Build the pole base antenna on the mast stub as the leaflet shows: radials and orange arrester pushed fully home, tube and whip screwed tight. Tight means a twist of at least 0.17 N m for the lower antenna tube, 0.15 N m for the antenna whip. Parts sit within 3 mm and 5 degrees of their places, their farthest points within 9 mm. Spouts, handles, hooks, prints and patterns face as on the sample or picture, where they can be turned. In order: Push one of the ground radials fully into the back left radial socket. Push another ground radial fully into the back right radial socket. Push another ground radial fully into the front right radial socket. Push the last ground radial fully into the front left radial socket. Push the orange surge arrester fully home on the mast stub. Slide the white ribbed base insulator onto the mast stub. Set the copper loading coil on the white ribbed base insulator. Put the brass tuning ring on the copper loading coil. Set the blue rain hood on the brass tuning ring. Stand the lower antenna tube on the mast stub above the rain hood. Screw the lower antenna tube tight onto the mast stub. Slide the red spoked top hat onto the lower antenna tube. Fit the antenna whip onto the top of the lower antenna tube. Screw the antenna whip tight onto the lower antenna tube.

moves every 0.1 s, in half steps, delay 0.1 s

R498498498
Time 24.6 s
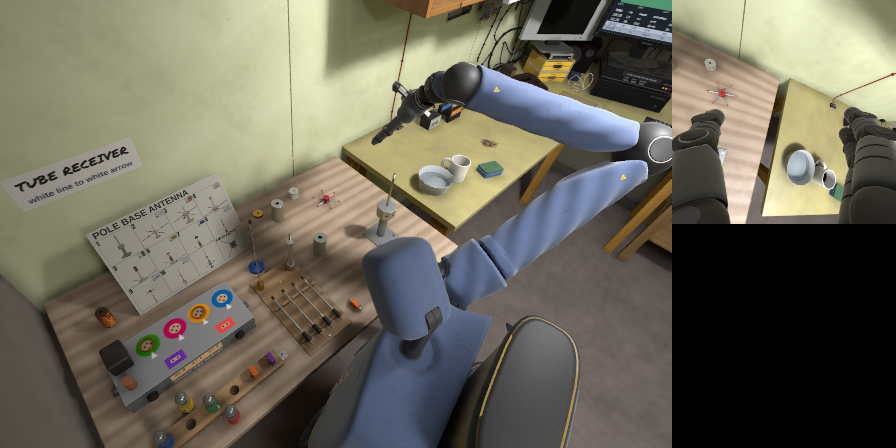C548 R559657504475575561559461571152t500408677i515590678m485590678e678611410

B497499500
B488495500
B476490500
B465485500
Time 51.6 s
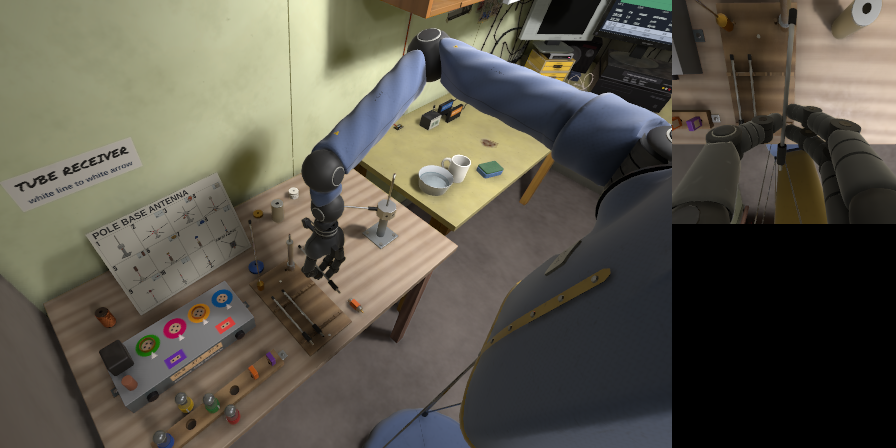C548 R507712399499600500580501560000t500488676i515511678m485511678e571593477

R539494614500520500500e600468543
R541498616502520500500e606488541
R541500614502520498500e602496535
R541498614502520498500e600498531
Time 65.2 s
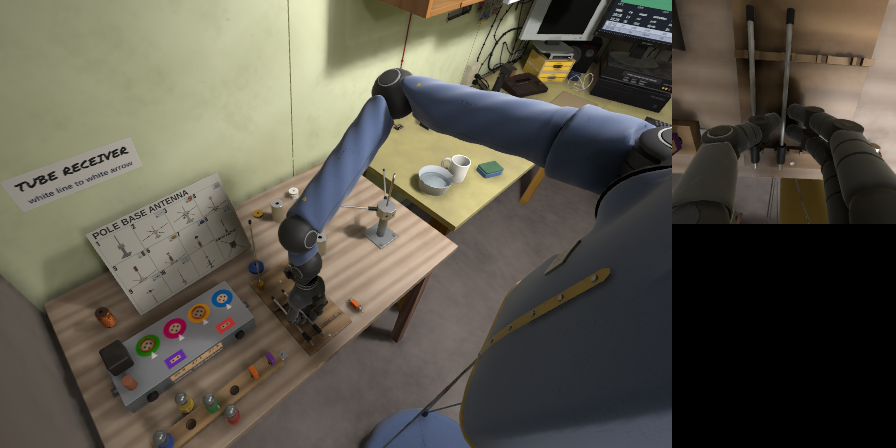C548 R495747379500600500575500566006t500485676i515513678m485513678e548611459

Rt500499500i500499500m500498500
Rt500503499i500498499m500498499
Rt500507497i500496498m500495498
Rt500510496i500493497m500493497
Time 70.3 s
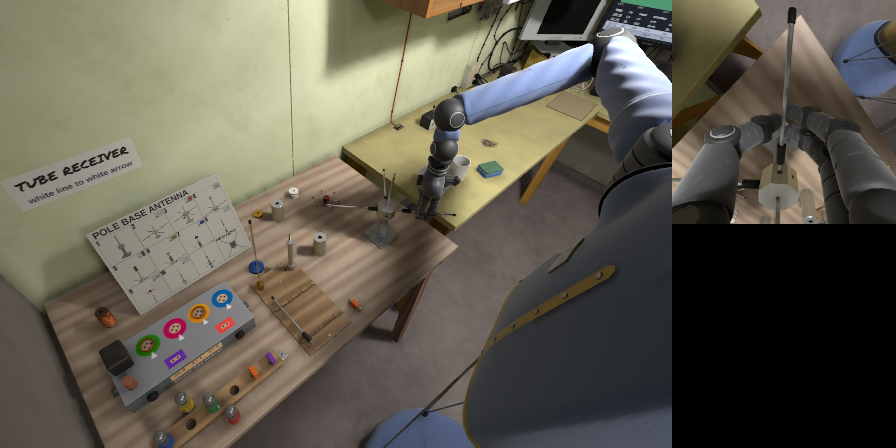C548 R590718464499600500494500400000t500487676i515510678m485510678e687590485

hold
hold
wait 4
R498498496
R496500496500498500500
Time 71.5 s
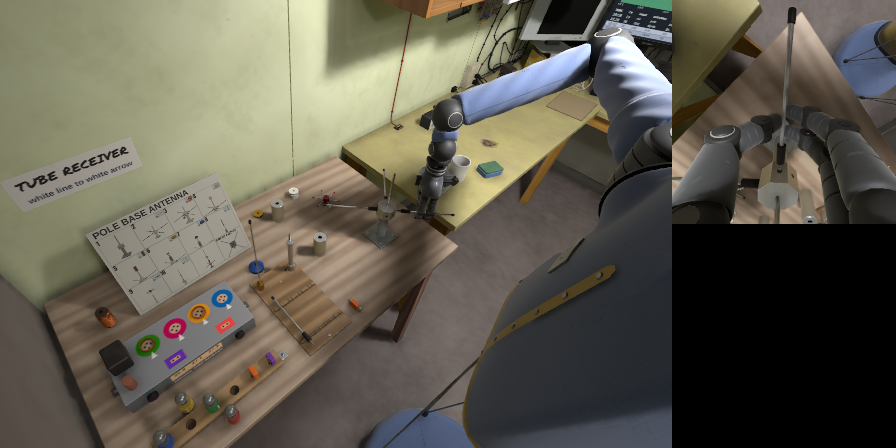C548 R588719464499600500495500400000t500487676i515510678m485510678e685590486

R490496498
R490498498
R492498498
hold
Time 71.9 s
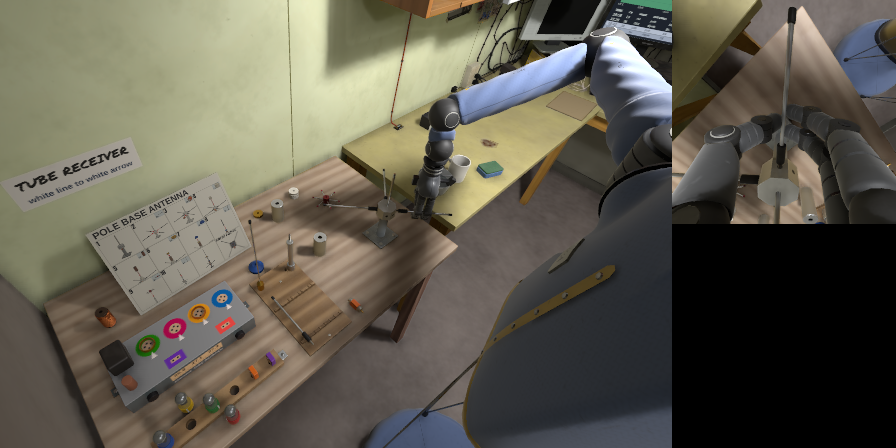C548 R586719464499600500495500400000t500487676i515510678m485510678e683590487

hold
hold
R488496498t500515494i500489496m500488495
R478496498t500523488i500483492m500482491
R474496498i500482492m500481491
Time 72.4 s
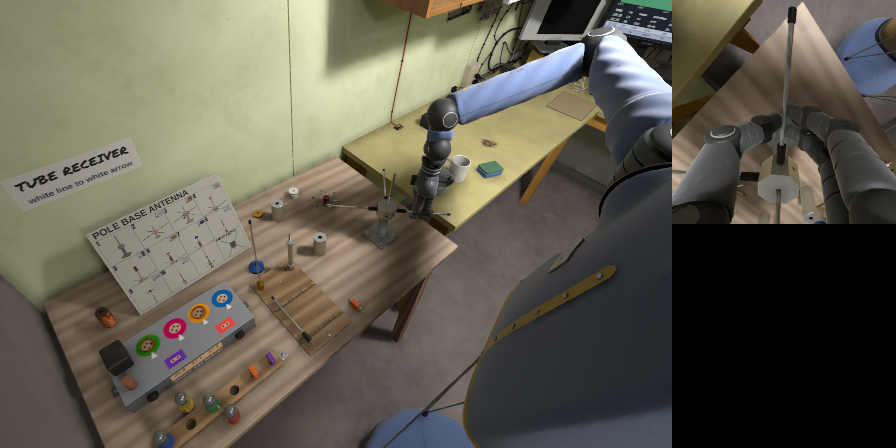C548 R584719464499600500495500400000t500488676i515510678m485510678e681590487

R472496498
R472492498m500482491
R474486498t500518490m500484492
Rt500519490i500486493m500485493
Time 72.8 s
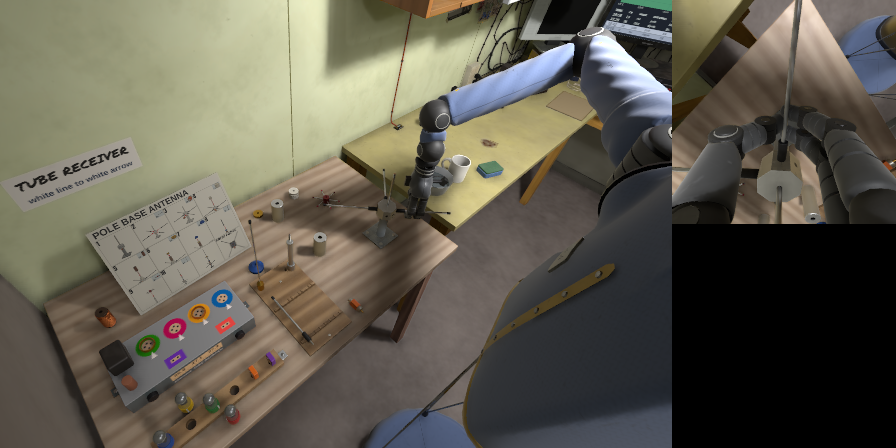C548 R581720465500600500495500400000t500493674i515504676m485505676e676591489

hold
hold
hold
R480486498t500521488i500484492m500483491
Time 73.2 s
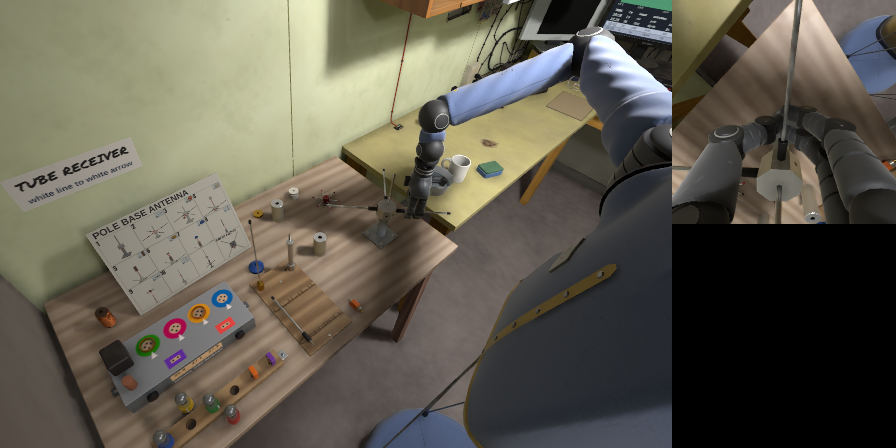C548 R581720465500600500495500400000t500493674i515504676m485505677e675591489

R476488498500500502500t500522488
R476488498t500522487i500483491m500482490
Rt500522487
hold
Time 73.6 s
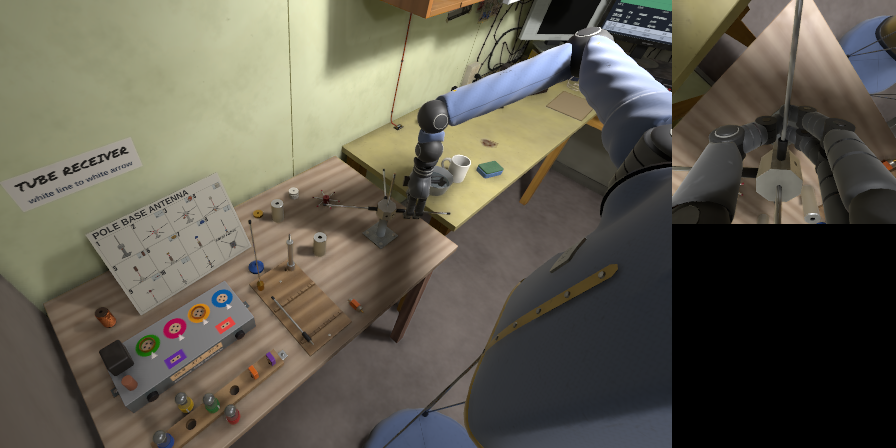C548 R580721465500600499495499400000t500494674i515503676m485505677e674591489

hold
R476486498
R476486498i500484492
Rm500481490
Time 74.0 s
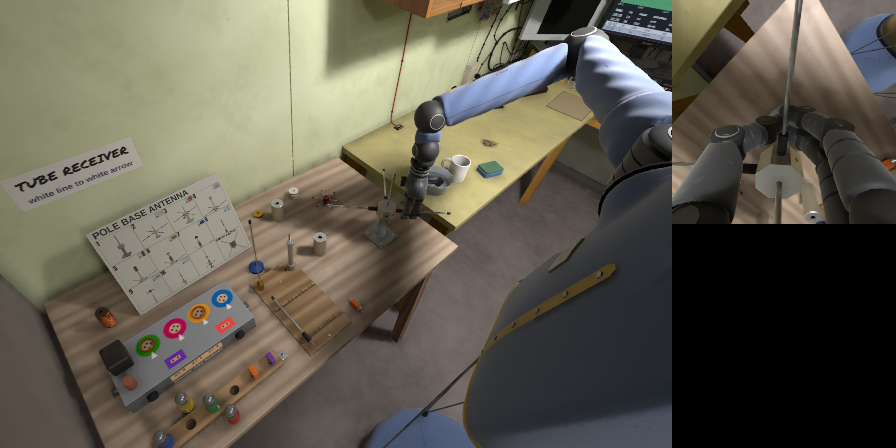C548 R577721465500600499496500400000t500494674i515503676m485505677e672592490

hold
hold
R484486498
R480488498
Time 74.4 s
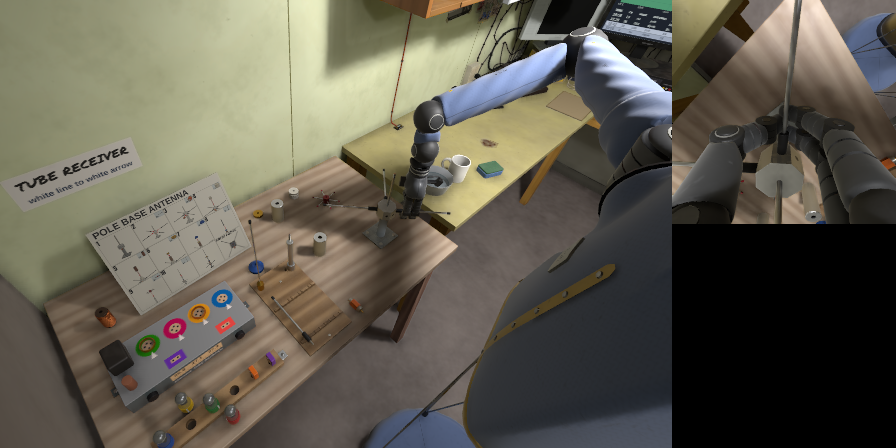C548 R577721465500600499495499400000t500494674i515503676m485505677e672592490

R480488498
hold
hold
R478490498
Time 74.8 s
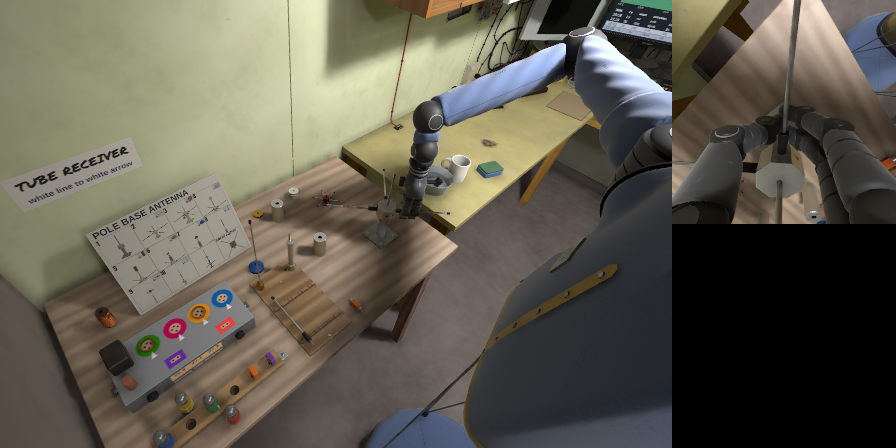C548 R577722465500600499495499400000t500494674i515502676m485505677e671592490

R474490498t500522487
hold
R476486496
hold
